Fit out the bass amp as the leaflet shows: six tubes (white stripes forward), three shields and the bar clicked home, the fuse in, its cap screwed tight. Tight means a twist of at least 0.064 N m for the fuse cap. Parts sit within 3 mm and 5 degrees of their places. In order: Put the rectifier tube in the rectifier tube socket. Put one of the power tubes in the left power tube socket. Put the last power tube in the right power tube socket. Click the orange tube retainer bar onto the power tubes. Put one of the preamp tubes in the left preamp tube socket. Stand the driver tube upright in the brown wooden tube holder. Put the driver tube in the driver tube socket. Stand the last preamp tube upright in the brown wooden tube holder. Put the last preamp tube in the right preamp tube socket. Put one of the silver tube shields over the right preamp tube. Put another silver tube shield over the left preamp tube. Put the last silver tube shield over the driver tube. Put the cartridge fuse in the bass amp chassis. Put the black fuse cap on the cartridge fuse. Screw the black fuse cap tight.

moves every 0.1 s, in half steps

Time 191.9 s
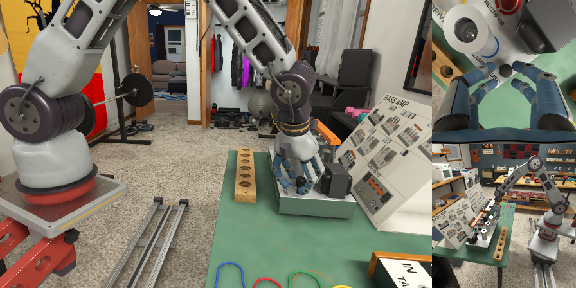C520 R552573391521595521572500430027t518478646i518522647m482521646r482479647e471448384

R477500495
R473500477
R481500470i500494499
R498500469i500492498
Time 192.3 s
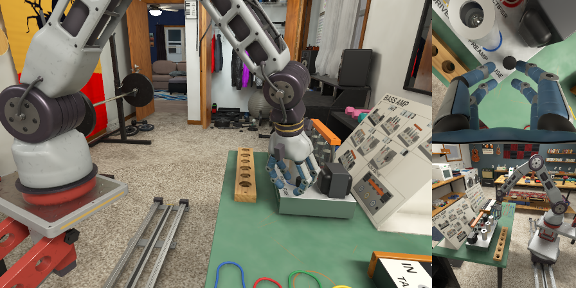C520 R549573389521595521572500430031t518478646i518526648m482521646r482479647e469447383

R518500473i500493498
R530500488i500498499
R532500506i500501500
R527500523
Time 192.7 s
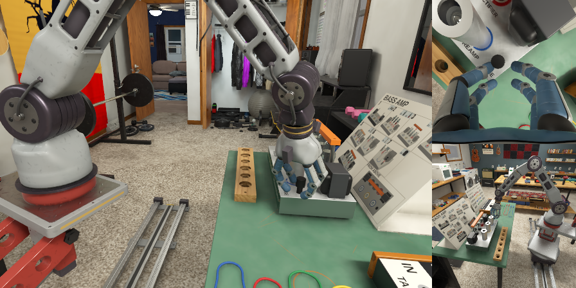C520 R553573386521595522572500431029t518475647i518520646m482521646r482479647e471449381

R521500529t501504499
R502502531t501507499
R484500527t501505499
R470500512t500501500
